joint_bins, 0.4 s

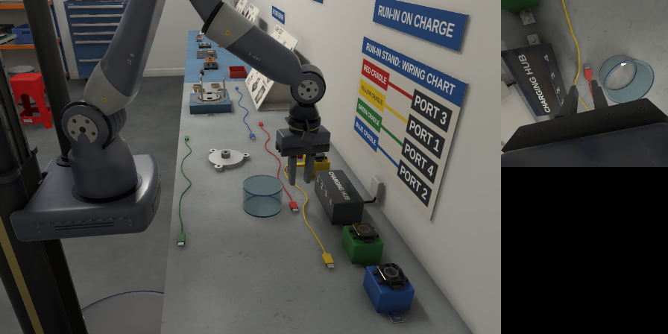R joints 11 39 85 1 57 71, 517 -91 930, -1 1 -100, -99 -13 1, 27. Torso joints 508. Base. Camera 305 -851 1379, 11 87 -47, 99 -13 0

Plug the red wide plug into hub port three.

131 134 130 127 121 149 62 128 128 128 128
